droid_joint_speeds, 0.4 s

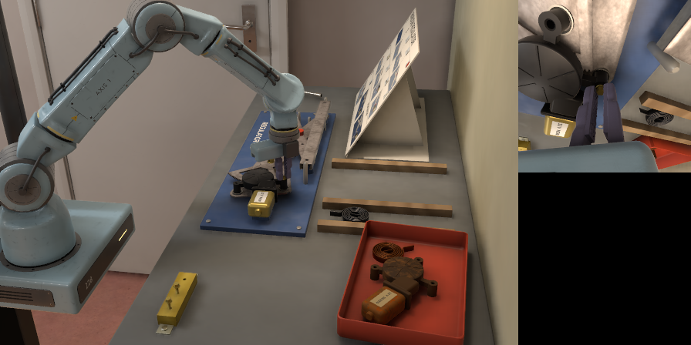R joints -27 41 5 92 -19 54 74, 542 283 54, 0 0 -100, 81 58 0, 9. Torso joints 572. Base. Camera 769 -1006 727, -19 87 -46, 98 20 -4

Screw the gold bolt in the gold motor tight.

[0.28, 0.03, 0.46, 0.00, -0.43, 0.05, -1.61, 0.67, 0.000, 0.000, 0.000, 0.000]
